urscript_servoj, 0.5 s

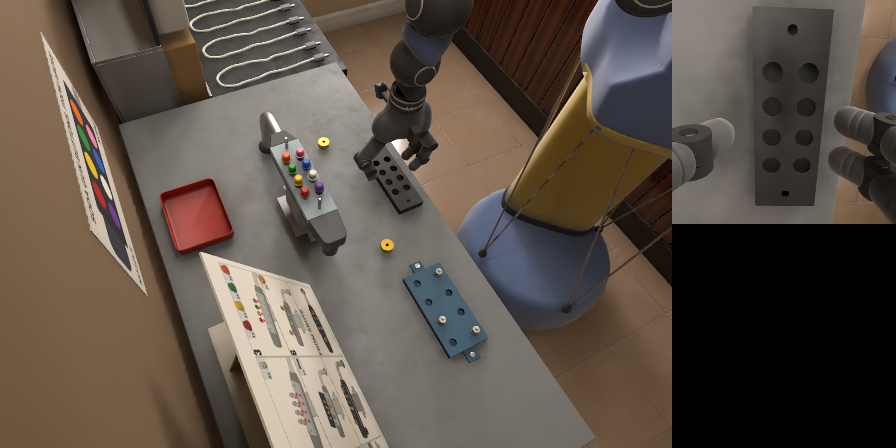R joints 5 119 -22 134 -59 11 -5, 414 -568 51, -2 3 -100, -70 71 3, 66, tips 0 -46 174, 15 43 174, -15 43 175. Torso joints 579. Base. Camera 992 -527 769, -49 -12 -86, -34 94 6
servoj([0.0890, 2.0725, -0.3906, 2.3452, -1.0231, 0.1952, -0.0792])
rq_move(144)
set_thumb([0.000, -0.046, 0.174])
set_index([0.015, 0.043, 0.174])
set_middle([-0.015, 0.043, 0.175])
set_torso([0.579])
set_base([0.000, 0.000, 0.0000])

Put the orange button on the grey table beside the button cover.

servoj([0.1314, 2.1098, -0.3638, 2.1573, -1.0739, 0.4016, 0.2204])
rq_move(203)
set_thumb([0.000, -0.032, 0.158])
set_index([0.015, 0.019, 0.161])
set_middle([-0.015, 0.020, 0.160])
